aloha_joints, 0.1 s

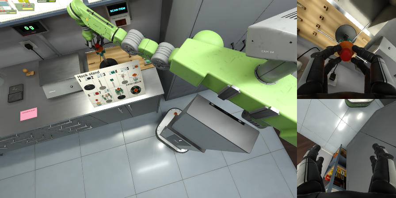R joints 2 8 75 23 129 135 38, 579 -210 142, 0 0 -100, 0 100 0, 126, tips 18 -74 147, 18 74 147, -18 74 147, -18 -74 147. L joints 100 73 10 29 58 -146 -46, -26 819 286, -1 0 -100, -100 9 1, 25, tips 19 21 146, 18 -20 147, -18 -21 147, -18 20 146. Torso joints 817. Base. Camera -322 165 1032, 24 20 -95, 58 -81 -2
[1.739, 1.266, 0.179, 0.513, 1.019, -2.553, -0.802, 0.20, 0.019, 0.021, 0.146, 0.018, -0.020, 0.147, -0.018, -0.021, 0.147, -0.018, 0.020, 0.146, 0.031, 0.143, 1.310, 0.404, 2.260, 2.362, 0.658, 1.00, 0.018, -0.074, 0.147, 0.018, 0.074, 0.147, -0.018, 0.074, 0.147, -0.018, -0.074, 0.147, 0.817, 0.000, 0.000, 0.000]

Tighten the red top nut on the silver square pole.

[1.740, 1.244, 0.272, 0.415, 0.970, -2.488, -0.408, 0.20, 0.019, 0.021, 0.146, 0.018, -0.021, 0.146, -0.018, -0.021, 0.147, -0.018, 0.020, 0.146, 0.031, 0.144, 1.310, 0.404, 2.260, 2.362, 0.657, 1.00, 0.018, -0.074, 0.147, 0.018, 0.074, 0.147, -0.018, 0.074, 0.147, -0.018, -0.074, 0.147, 0.817, 0.000, 0.000, 0.000]
